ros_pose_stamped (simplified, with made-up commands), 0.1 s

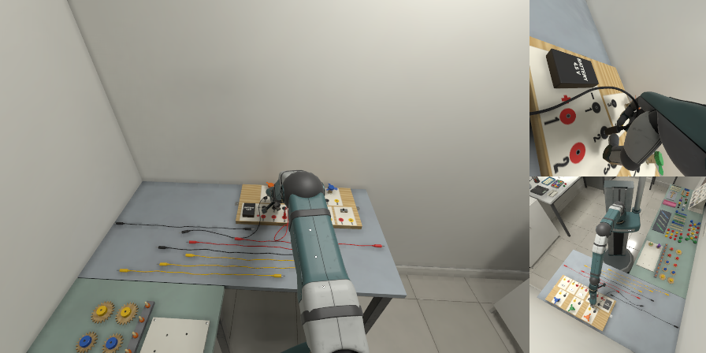R 750 -202 41, 7 -26 -96, 100 2 6, 10, tips 18 29 107, 18 64 108, 7 44 74. Base. Camera 20 141 873, 72 -29 -63, -37 -93 0
pose: {position: {x: 0.7498, y: -0.2025, z: 0.0413}, orientation: {x: 0.696, y: 0.705, z: -0.069, w: 0.115}}
gripper: {position: 0.0100}
thumb: {thumb_x: 0.0179, thumb_y: 0.0290, thumb_z: 0.1068}
index: {index_x: 0.0177, index_y: 0.0643, index_z: 0.1078}
middle: {middle_x: 0.0066, middle_y: 0.0437, middle_z: 0.0743}
base: {forward: 0.0000, left: 0.0000, turn_left: 0.000}

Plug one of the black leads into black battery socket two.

pose: {position: {x: 0.7510, y: -0.2019, z: 0.0403}, orientation: {x: 0.697, y: 0.705, z: -0.069, w: 0.115}}
gripper: {position: 0.0038}
thumb: {thumb_x: 0.0179, thumb_y: 0.0333, thumb_z: 0.1067}
index: {index_x: 0.0185, index_y: 0.0601, index_z: 0.1077}
middle: {middle_x: 0.0066, middle_y: 0.0438, middle_z: 0.0741}
base: {forward: 0.0001, left: 0.0000, turn_left: 0.001}
